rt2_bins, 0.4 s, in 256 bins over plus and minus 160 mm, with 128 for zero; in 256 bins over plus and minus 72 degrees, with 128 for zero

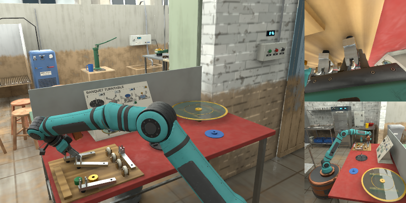R 667 575 32, 13 -60 -79, 98 21 0, 22. Camera -443 540 626, 91 -29 -30, -31 -95 -3

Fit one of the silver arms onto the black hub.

0 128 128 151 128 128 128 234
